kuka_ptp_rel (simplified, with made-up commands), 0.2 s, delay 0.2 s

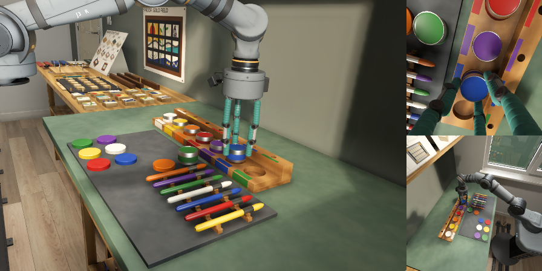R joints 17 -3 60 56 -21 76 -5, 685 -171 858, 0 1 -100, 52 85 0, 50. Torso joints 736. Base. Camera 183 -732 1158, 54 77 -34, 83 -56 5

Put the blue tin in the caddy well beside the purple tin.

PTP_REL {A1 -0.03, A2 0.05, A3 0.69, A4 -0.05, A5 0.27, A6 -0.78, A7 0.23}
GRIP(40.8)
